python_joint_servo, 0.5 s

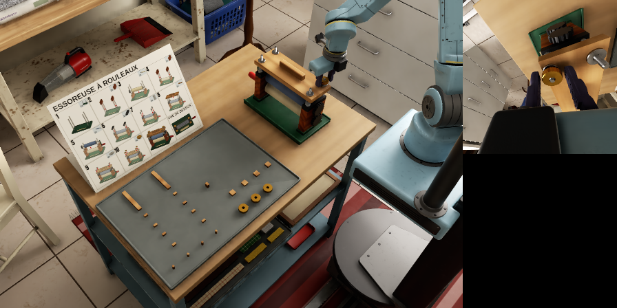R joints 37 27 66 132 -51 50 -126, 393 94 208, 0 0 -100, 19 98 0, 36. Torso joints 553. Base. Camera -169 1056 1168, 45 -43 -78, -69 -72 0
arm.servo_j([0.642, 0.472, 1.144, 2.311, -0.891, 0.865, -2.194])
arm.gripper.move(0.036)
torso.move(0.553)
base.move(0.000, 0.000, 0.000)

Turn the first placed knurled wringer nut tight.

arm.servo_j([0.648, 0.504, 1.175, 2.297, -0.937, 0.896, -2.368])
arm.gripper.move(0.000)
